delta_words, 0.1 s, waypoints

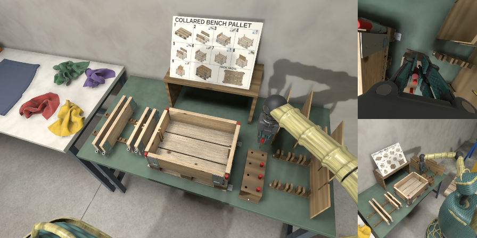R 294 896 538, 0 100 1, 94 0 -34, 14. Base. Camera 1062, -9 79 60, 99 11 0

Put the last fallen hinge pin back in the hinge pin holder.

R right 15 down 1 near 18 tipaway 0 close 4 B500500500
